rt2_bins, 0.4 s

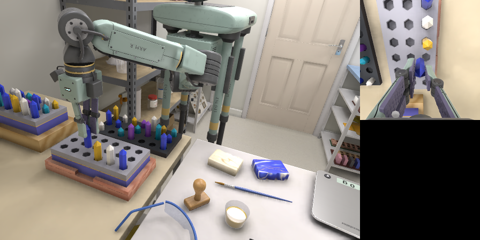R 784 -22 1037, -1 -1 -100, 100 3 -1, 16. Base. Camera 1185 398 1370, -82 -34 -47, -42 90 9

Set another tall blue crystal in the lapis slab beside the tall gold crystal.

0 136 132 125 128 128 132 230 128 128 128
